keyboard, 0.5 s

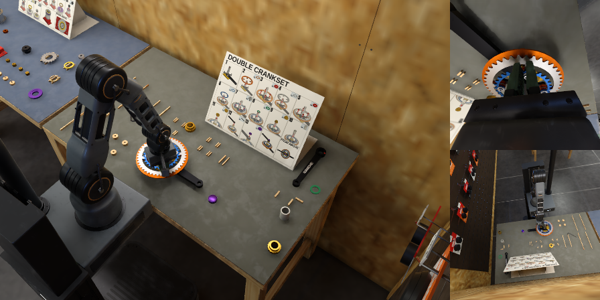R -221 1201 900, 0 100 0, -90 0 -44, 9. Base. Camera 1273, 0 78 63, 100 0 0

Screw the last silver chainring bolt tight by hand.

> a12 e44 x8
